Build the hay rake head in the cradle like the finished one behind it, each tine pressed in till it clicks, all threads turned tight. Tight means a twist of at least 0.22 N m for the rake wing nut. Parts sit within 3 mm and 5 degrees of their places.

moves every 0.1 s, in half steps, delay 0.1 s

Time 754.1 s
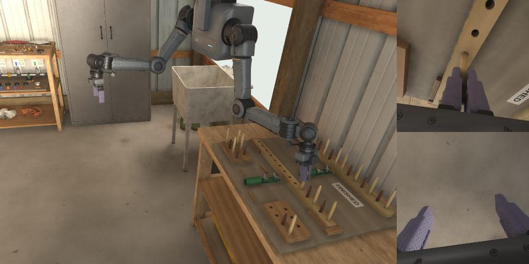C530 R370676625500600500554500416094e446633667 L631691491513597477587500549011e566647570

L497524503
L496522505
L496508505
L497494501
L498490499
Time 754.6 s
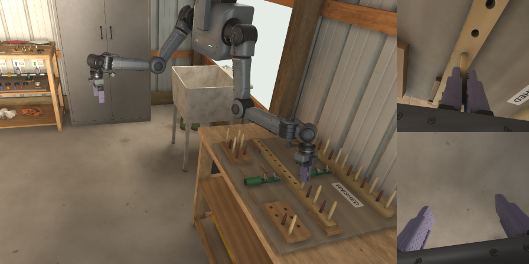C530 R370676625500600500554500416094e446633667 L631691491513596477587500549011e565647570

hold
hold
hold
L500498500
L500504500500500500515
L498504499
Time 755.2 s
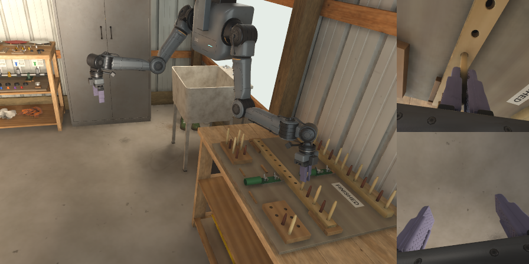C530 R370676625500600500554500416094e446633667 L631691491513597477587500549011e566647570

hold
hold
hold
hold
L501498503
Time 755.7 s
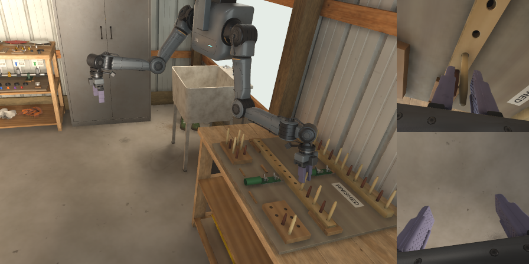C530 R370676625500600500554500416094e446633667 L630691490513597477587500549026e566647570

L501482503
L500462500
L501438498
L498426495
L487446478
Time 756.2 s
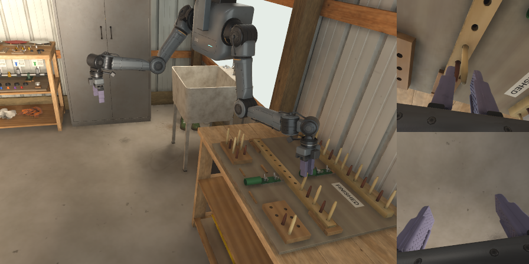C530 R370676625500600500554500416094e446633667 L630681491513596477587500549026e569647572

L471476457
L454502434
L445520418
L440526409
L437528406
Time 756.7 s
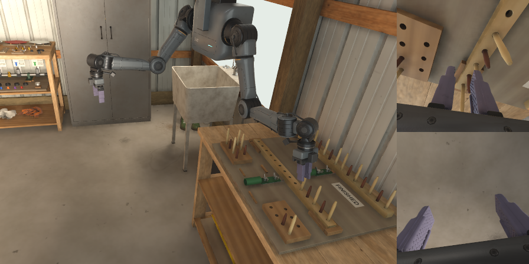C530 R370676625500600500554500416094e446633667 L620679474513597478587500549026e573644565

L436528404
L437526404
L439526407
L440526414e467452424
L453518436e473458441
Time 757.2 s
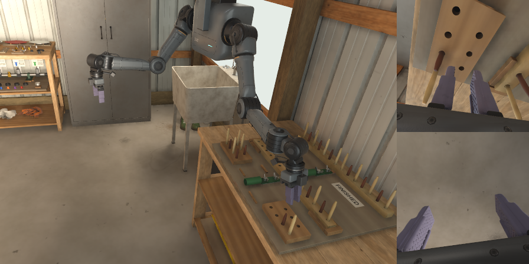C530 R370676625500600500554500416094e446633667 L603687448513597478587499549026e567636546

L471510457e486472463
L488508481
hold
hold
hold
hold
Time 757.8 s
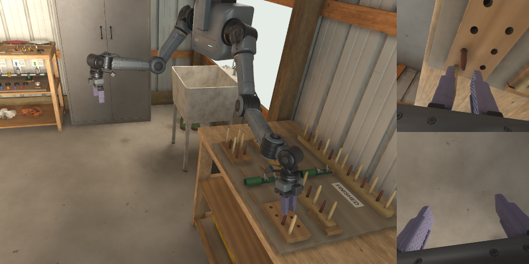C530 R370676625500600500554500416094e446633667 L597689440513597477587500549026e564629536

L498516499
L498532499
L497536501
L498528499500500500474
L498516499
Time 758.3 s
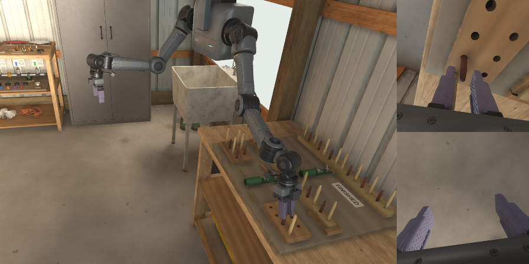C530 R370676625500600500554500416094e446633667 L597695440513597477587500549026e563628536

L500504500
hold
hold
hold
hold
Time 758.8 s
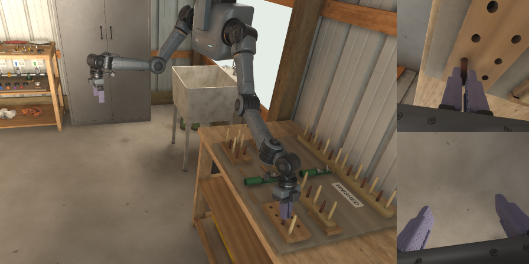C530 R370676625500600500554500416094e446633667 L597696440513597477587500549010e563628535

hold
L500498500
L500482500
L502464501
L504442500
L508430501
L532446512
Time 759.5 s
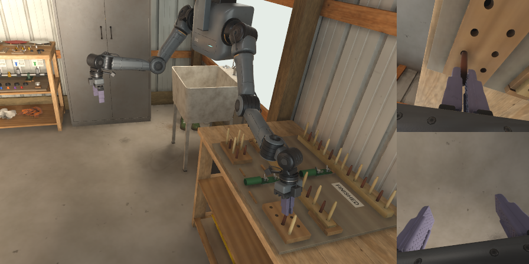C530 R370676625500600500554500416094e446633667 L597689440513597477587500549010e564629536

L555472529
L559490558
L552498585
L545502604
L541500607
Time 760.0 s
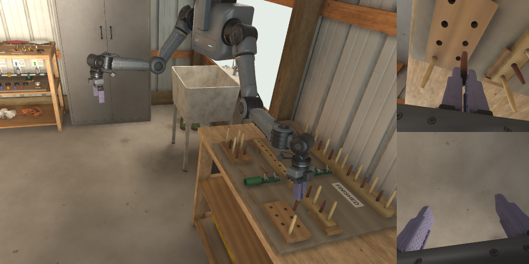C530 R370676625500600500554500416094e446633667 L610680452513596477587500549010e570636546

L541498607
L541498607
L539500608
L538500606
L535500596
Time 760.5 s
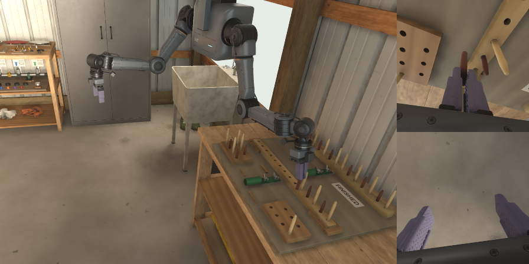C530 R370676625500600500554500416094e446633667 L621680483513596477587500549010e571646570

L530502581
L518510554
L509520527
L504516508
L501510503
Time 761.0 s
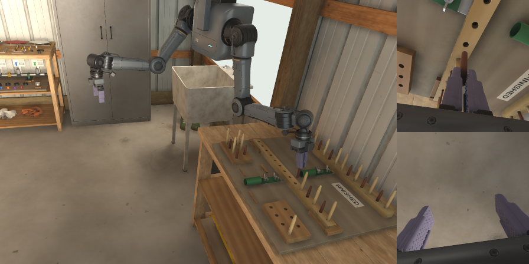C530 R370676625500600500554500416094e446633667 L627682501513597477587500549010e567649581

hold
L500502500
hold
hold
L499510497
L499520497
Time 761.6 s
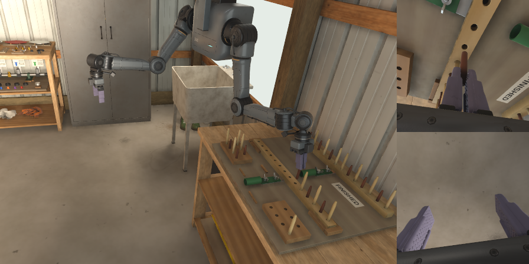C530 R370676625500600500554500416094e446633667 L627683502513597477587500549010e566649581

L498522499
L498522499
L500522500
L500520500
L500524500
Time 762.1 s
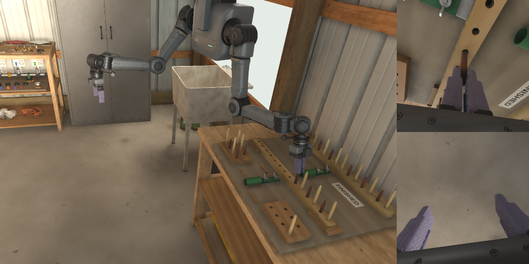C530 R370676625500600500554500416094e446633667 L627689501513597478587500549010e563650579

L500530500
L499532502
L499528504
L496524505
L494522504
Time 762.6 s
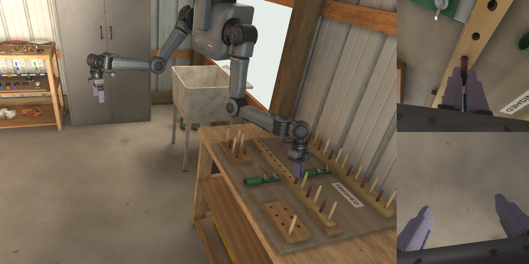C530 R370676625500600500554500416094e446633667 L627694501514596477587500549010e559649578

L495508502
L497494501
L498490499501500503500
L499490497
hold
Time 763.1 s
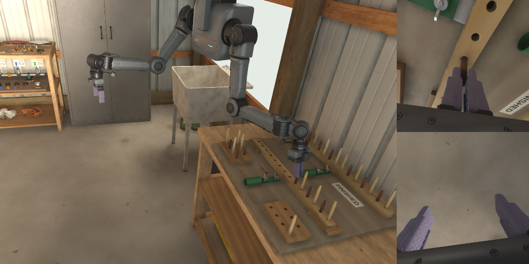C530 R370676625500600500554500416094e446633667 L627694501513597477587500549010e560650578

hold
L499498497
L499502497500500500516
L498502499
hold
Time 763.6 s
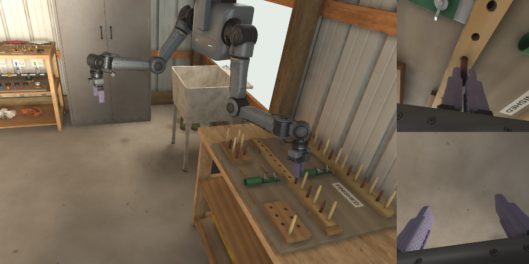C530 R370676625500600500554500416094e446633667 L627694501513597478587500549010e560649578

hold
hold
hold
L502496501
L502480501
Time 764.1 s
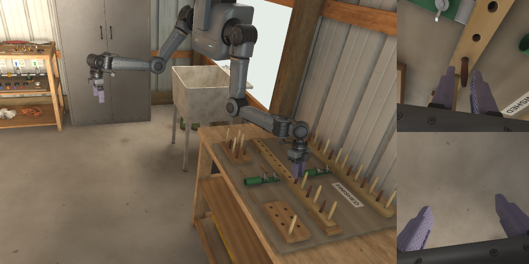C530 R370676625500600500554500416094e446633667 L627695501513597478587500549026e560649578

L500458496
L496436483
L489426466
L476448433
L465478406
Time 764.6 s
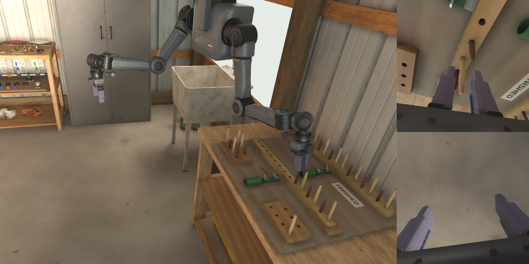C530 R370676625500600500554500416094e446633667 L625680496513597478587499549026e568649579

L458494390
L455498385
L456500383
L456500383
L456500383
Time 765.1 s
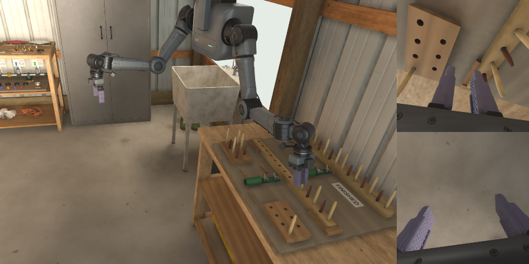C530 R370676625500600500554500416094e446633667 L614679465513597478587499549026e573642559

L456500383
L455500385
L457498392
L467498417
L480500446
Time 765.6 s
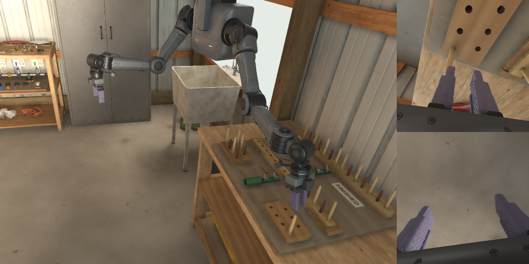C530 R370676625500600500554500416094e446633667 L602679434513597478587499549026e568624533

L490502475e491468473
hold
hold
hold
hold
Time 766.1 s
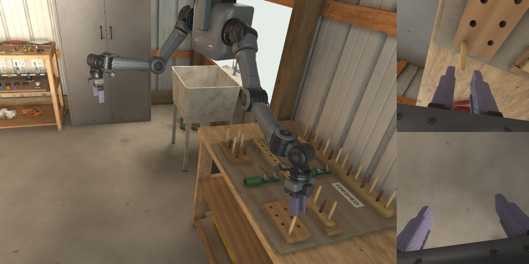C530 R370676625500600500554500416094e446633667 L601679429513597478587500549026e567617526

hold
L498516499
L496532499
L496550499
L498558499
L500550500
